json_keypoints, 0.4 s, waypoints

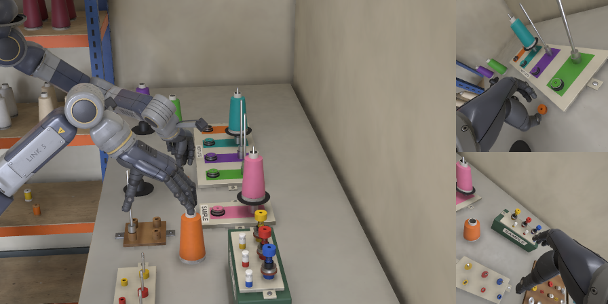R 478 -406 1087, 0 0 -100, 100 -1 0, 96, tips 15 -12 123, 21 106 124, 4 106 125, -13 107 122, -28 104 102. L 528 169 894, 2 5 -100, -34 -94 -5, 34, tips 15 -22 124, 24 -71 125, 6 -71 125, -10 -40 66, -21 -39 60. Base. Camera 530 -1515 1693, 6 91 -41, 100 -8 -1
{"right": {"points": [478.1, -406.2, 1206.6, 419.8, -405.4, 1086.7, 535.8, -406.4, 1086.4], "thumb": [15.0, -12.0, 123.1], "index": [21.1, 105.6, 124.2], "middle": [4.0, 106.3, 125.3], "ring": [-12.5, 106.7, 121.6], "little": [-28.1, 104.4, 102.2]}, "left": {"points": [526.3, 163.5, 1013.5, 519.0, 143.8, 892.3, 537.4, 194.6, 895.0], "thumb": [14.6, -22.1, 124.0], "index": [24.1, -71.2, 125.4], "middle": [6.4, -71.1, 125.2], "ring": [-9.8, -40.0, 66.2], "little": [-21.1, -38.8, 59.7]}, "base": [0.0, 0.0, 0.000]}

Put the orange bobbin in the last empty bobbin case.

{"right": {"points": [478.2, -406.2, 1206.6, 419.9, -405.3, 1086.7, 535.9, -406.3, 1086.4], "thumb": [14.9, -12.0, 123.1]}, "left": {"points": [526.1, 164.9, 978.9, 518.2, 144.0, 857.9, 537.0, 194.6, 860.0], "thumb": [14.7, -22.0, 124.0], "middle": [6.4, -71.2, 125.2], "ring": [-9.9, -40.1, 65.6], "little": [-20.8, -38.7, 59.8]}, "base": [-0.1, 0.0, 0.000]}
